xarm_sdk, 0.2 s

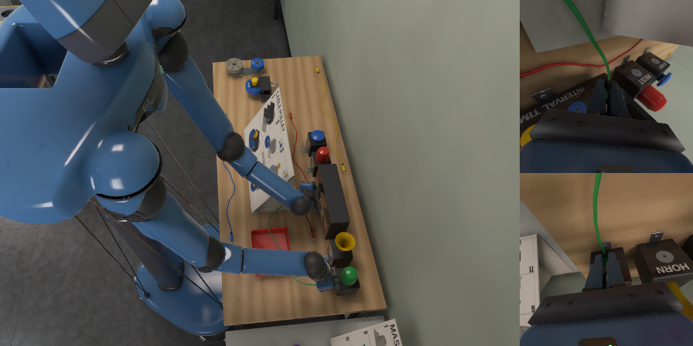R 572 -207 56, 38 4 -93, -10 99 0, 10. L 534 170 53, 30 69 -66, -8 71 70, 10. Base. Camera 332 -596 1379, 0 53 -85, 100 1 0
right.set_servo_cartesian([571.9, -207.4, 56.3, 179.9, 22.3, -174.1])
right.set_gripper_position(91)
left.set_servo_cartesian([534.3, 169.6, 52.9, 133.1, 15.2, 170.5])
left.set_gripper_position(94)
base.move(0.0, 0.0, 0.0)

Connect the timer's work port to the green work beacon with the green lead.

right.set_servo_cartesian([569.2, -207.4, 56.5, 179.9, 22.2, -173.9])
right.set_gripper_position(0)
left.set_servo_cartesian([530.8, 168.6, 53.5, 133.1, 15.2, 170.5])
left.set_gripper_position(0)
base.move(0.4, 0.1, 0.0)
